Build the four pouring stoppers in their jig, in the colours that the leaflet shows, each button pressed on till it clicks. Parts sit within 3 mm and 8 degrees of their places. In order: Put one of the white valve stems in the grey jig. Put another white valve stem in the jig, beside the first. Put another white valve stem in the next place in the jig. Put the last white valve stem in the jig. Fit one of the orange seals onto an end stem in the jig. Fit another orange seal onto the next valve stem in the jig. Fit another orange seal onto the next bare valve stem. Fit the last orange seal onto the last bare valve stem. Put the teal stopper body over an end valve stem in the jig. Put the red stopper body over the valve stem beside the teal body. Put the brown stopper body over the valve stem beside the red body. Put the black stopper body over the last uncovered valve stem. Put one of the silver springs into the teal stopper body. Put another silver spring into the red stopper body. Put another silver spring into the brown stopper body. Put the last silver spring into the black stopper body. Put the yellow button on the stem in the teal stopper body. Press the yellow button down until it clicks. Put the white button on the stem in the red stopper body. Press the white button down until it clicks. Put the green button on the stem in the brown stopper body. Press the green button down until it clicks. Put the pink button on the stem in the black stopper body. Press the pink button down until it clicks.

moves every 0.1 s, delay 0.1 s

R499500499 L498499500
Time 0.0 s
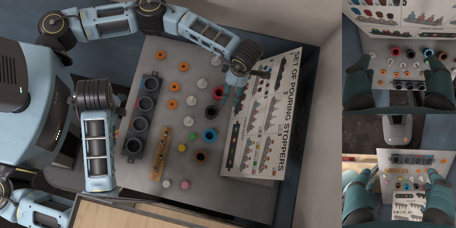C576 R462739307500600500520500598112t519434631i519566631m481566631r481434631e458712236 L552775344500600500480500402112t519566631i519434631m481434631r481566631e488735383

R496494495e496494495
R492485489e490486489
R486477477e485483480
R479473465e483487472 L498499499
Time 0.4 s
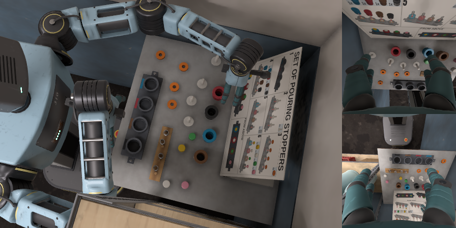C576 R461736305500600500520500598112t519434631i519566631m481566631r481434631e457710235 L552775344500600500480500402112t519566631i519434631m481434631r481566631e488735384

R474478455e481496463
R471489449e480505457
R470504446e478515453
R471516447e475521451
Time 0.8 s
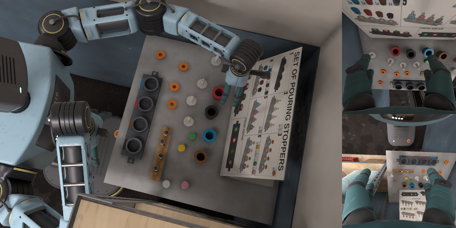C576 R451730288501600501520499598112t519434631i519566631m481566631r481434631e448709219 L552775344500600500480500402112t519566631i519434631m481434631r481566631e488735383

R473522453
R477524462
R484519474
hold
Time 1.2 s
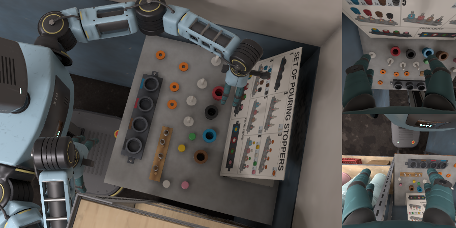C576 R443738274501600501520499598112t519434631i519566631m481566631r481434631e439717205 L552775344500600500480500402112t519566631i519434631m481434631r481566631e488735383

R496504495
hold
hold
hold
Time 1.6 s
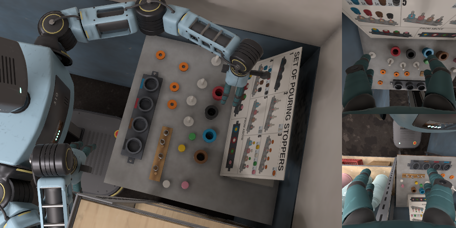C576 R442739272500600500520500598112t519434631i519566631m481566631r481434631e438718204 L552775344500600500480500402112t519566631i519434631m481434631r481566631e488735383

hold
hold
R498499500
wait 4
L499503495500502498500
Re500501500 L499509485500505496500e501514493
L500516472500509491500e501529489
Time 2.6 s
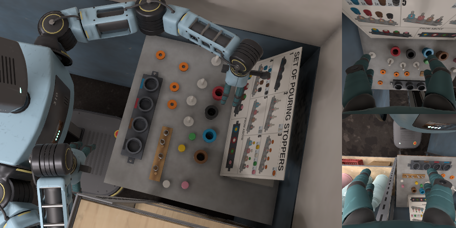C576 R442739272500600500520500598112t519434631i519566631m481566631r481434631e438717204 L552775344500600500479500402112t519566631i519434631m481434631r481566631e488735383

L501520461498512487500e500541485
L503519458496511482500e495551486
L506514464493507479500e491556486
L509508478492501478500e487555489
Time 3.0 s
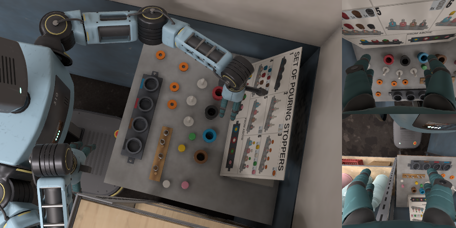C576 R442739272500600500520500598112t519434631i519566631m481566631r481434631e438717204 L553782330516599496466502406112t519566631i519434631m481434631r481566631e487752378

L511503494492496480500e484550491
L509501506494494484500e485539494
L506500508496495489500e489526496
L503500506
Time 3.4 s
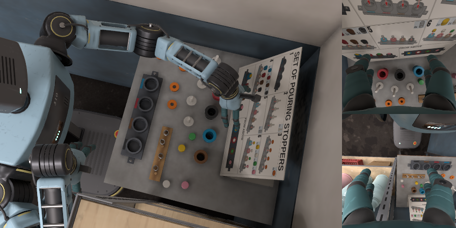C576 R442739272500600500520500598112t519434631i519566631m481566631r481434631e438717204 L557783327537592488470500405112t519566631i519434631m481434631r481566631e482767376

hold
hold
hold
hold
hold
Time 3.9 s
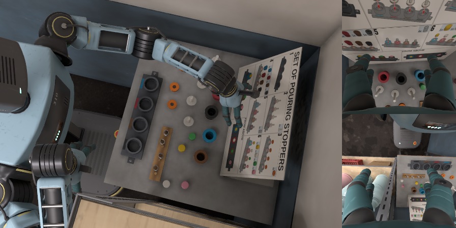C576 R442739272500600500520500598112t519434631i519566631m481566631r481434631e438717204 L558783328541591488471500404112t519566631i519434631m481434631r481566631e482768376

hold
L498498501
hold
hold
L498499500
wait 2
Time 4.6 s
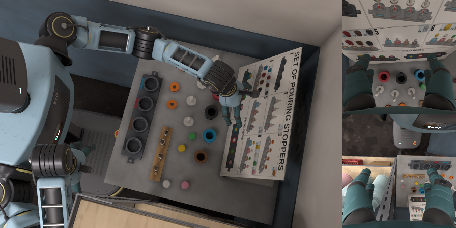C576 R442739272500600500520500598112t519434631i519566631m481566631r481434631e438717204 L558783328541591488471500404112t519566631i519434631m481434631r481566631e482768377

B499498500
B495491501
B488479503
B481465505
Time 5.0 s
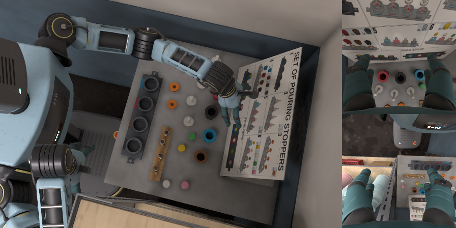C576 R440739270499600499520501598112t519434631i519566631m481566631r481434631e436717201 L556783327540591488472499404112t519566631i519434631m481434631r481566631e478768373

B476455506
B474450507
B473449507
B474452507
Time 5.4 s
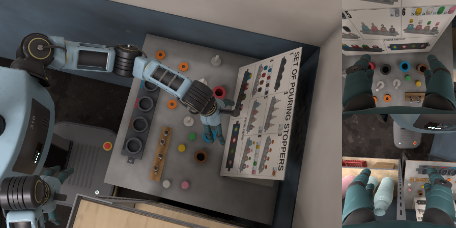C576 R425739251500600500518500598112t519434631i519566631m481566631r481434631e423717184 L539782310541591489473500404112t519566631i519434631m481434631r481566631e463768357

B478460506
B484470504
B491483502
hold
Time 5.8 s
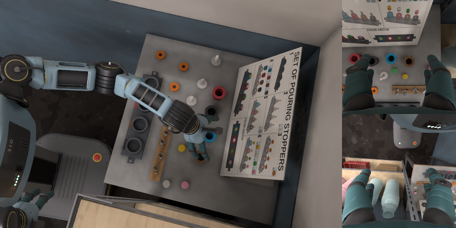C576 R416739239500600500517500599112t519434631i519566631m481566631r481434631e415717173 L529782300541591490475501403112t519566631i519434631m481434631r481566631e452768346

hold
hold
hold
hold
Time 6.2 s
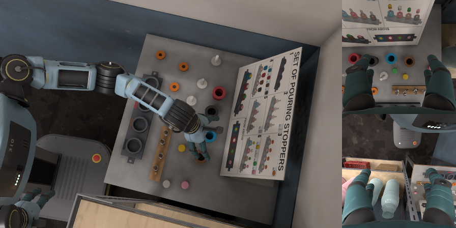C576 R417739241500600500517500599112t519434631i519566631m481566631r481434631e415717173 L531783301541591489475500403112t519566631i519434631m481434631r481566631e452768346

hold
hold
hold
hold
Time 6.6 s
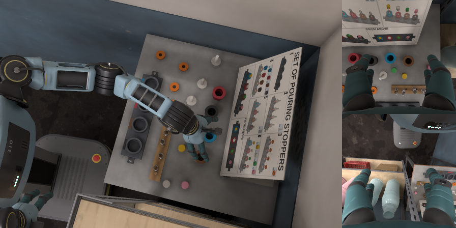C576 R417739241500600500517500599112t519434631i519566631m481566631r481434631e415717173 L530783301541591490475500403112t519566631i519434631m481434631r481566631e452768346

hold
hold
hold
L500502510t500494500i500506500m500506500r500494500e499499509
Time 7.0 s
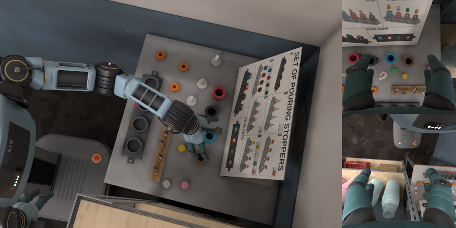C576 R416739241500600500517500599112t519434631i519566631m481566631r481434631e415717173 L530783301541591489475500403112t519566631i519434631m481434631r481566631e452768346

L501505520t500488500i500512500m500512500r500488500e498497520
L501509534500499500500t500488500i500512500m500512500r500488500e495495533
L502512544t500489500i500511500m500511500r500489500e492496537
L502514551t500489500i500511500m500511500r500489500e488500536
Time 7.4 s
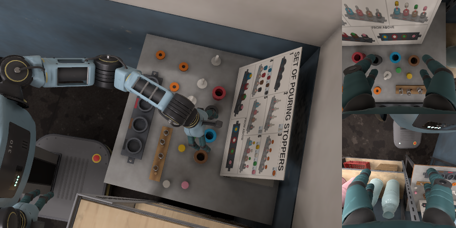C576 R416739241500600500517500599112t519434631i519566631m481566631r481434631e415717173 L531785310541591490476500403090t519553631i519446631m481446631r481554631e451767356

L503516554500499500500t500489500i500511500m500511500r500489500
L503516554500498500500t500489500i500511500m500511500r500489500
L503516554t500489500i500511500m500511500r500489500
L503515554500498500500t500489500i500511500m500511500r500489500
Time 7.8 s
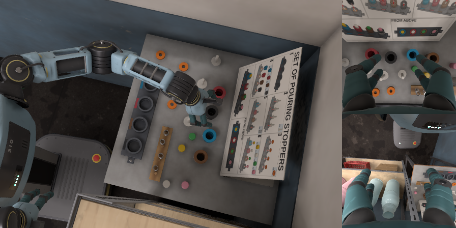C576 R416739241500600500517500599112t519434631i519566631m481566631r481434631e415717173 L533791329541591490477500403064t519539631i519459631m481459631r481541631e446768367

L503515554t500488500i500511500m500511500r500489500
L503516554t500488500i500512500m500512500r500488500e488501518
L503516553500499500500t500488500i500512500m500512500r500488500
L502517548t500494500i500512500m500512500r500488500
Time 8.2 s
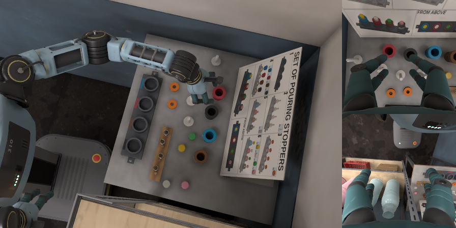C576 R416739241500600500517500599112t519434631i519566631m481566631r481434631e415717173 L535797348541591490478499402037t519525631i519472632m481472632r481528632e441768374

L501516541501498500500t500496499i500506499m500506499r500494499
L500515529t500498499
L500512518t500493498i500508497m500508497r500493497
L500509508t500501500i500501500m500501500r500499500
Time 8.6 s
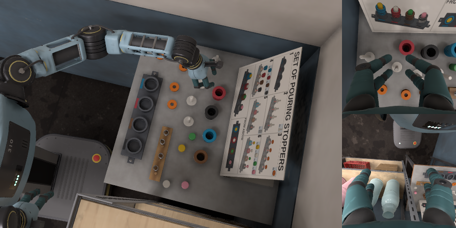C576 R416739241500600500517500599112t519434631i519566631m481566631r481434631e415717173 L535802359541591491480500402024t519519630i519479631m481479631r481521630e439768378

L499507502t500495499i500509498m500509498r500491498
Lt500502501i500498501m500498501r500501501
Li500498501m500498501
Lt500503501
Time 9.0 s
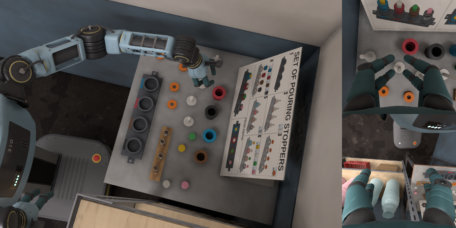C576 R417739241500600500517500599112t519434631i519566631m481566631r481434631e415717173 L536804360541591492480500402021t519519631i519482630m481482630r481518630e438768378

L499499500
hold
L499500500
L499508499
L499517498
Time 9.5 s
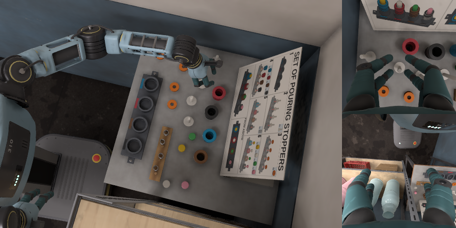C576 R416739241500600500517500599112t519434631i519566631m481566631r481434631e415717173 L536805360541591492480500402024t519520631i519480631m481480631r481520631e438768378

L498520498
L498517498
L498510499
hold
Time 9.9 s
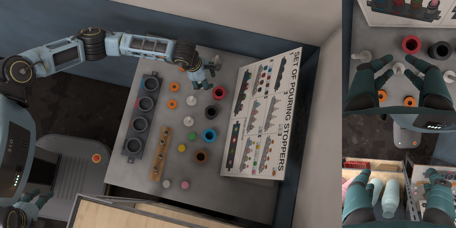C576 R417739241500600500517500599112t519434631i519566631m481566631r481434631e415717173 L535811360541591492480500402024t519520631i519480631m481480631r481520631e438770377

hold
hold
L499500500t500495500i500505500m500505500r500496500
hold
L499500499t500495500i500505500m500505500r500496500
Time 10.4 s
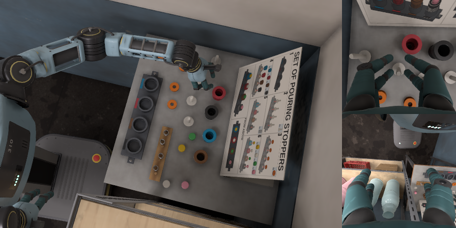C576 R417739241500600500517500599112t519434631i519566631m481566631r481434631e415717173 L535812360541591492480500402017t519517631i519483631m481483631r481517631e437770377

Lt500495500i500505500m500505500r500496500
Lt500495500i500505500m500505500r500496500
L498498500t500495500i500505500m500505500r500496500
L494490500t500495500i500505500m500505500r500496500
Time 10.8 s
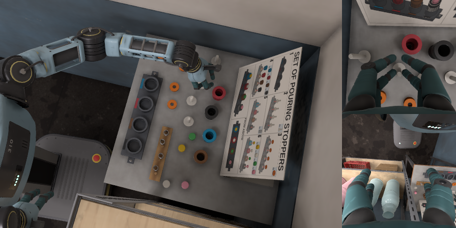C576 R417739241500600500517500599112t519434631i519566631m481566631r481434631e415717173 L535812360541591492480500402006t519511631i519488631m481488631r481514631e437770377

L486480499t500495500i500505500m500500499r500501500
L470475498t500495500i500505500m500500499r500501500e481501519
L454476497t500498500i500503500m500502499r500499499
L443481497499500500500t500498499i500504498m500508498r500493498
